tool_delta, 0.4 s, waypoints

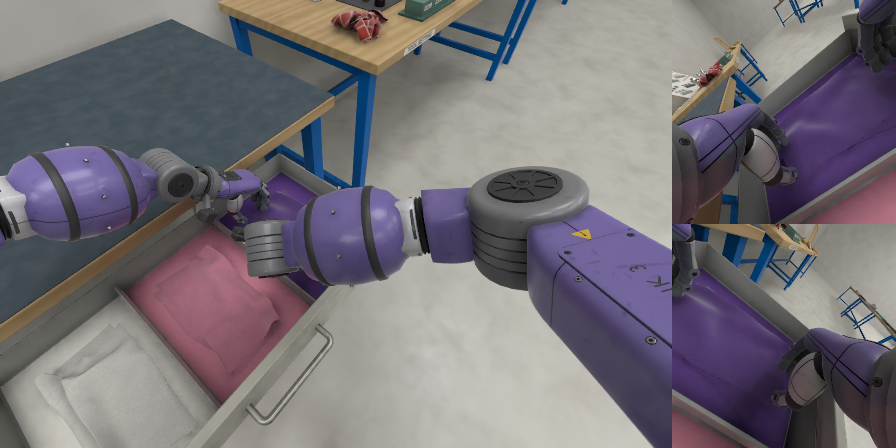R -23 541 300, 6 100 -1, 60 -3 80, 34, tips 15 23 124, 21 71 125, 4 71 125, -12 72 122. L -187 540 421, -1 100 5, -67 3 -74, 36, tips 15 -21 124, 21 -72 125, 4 -72 125, -13 -73 122. Base. Head 6 54. Camera 1278, 0 81 58, 100 0 0

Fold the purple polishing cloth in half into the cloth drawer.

R500498521500500500501t500500500i500500500m500500500r500500500 L501504520500500500499t500500500i500500500m500499501r500500500 B500500500
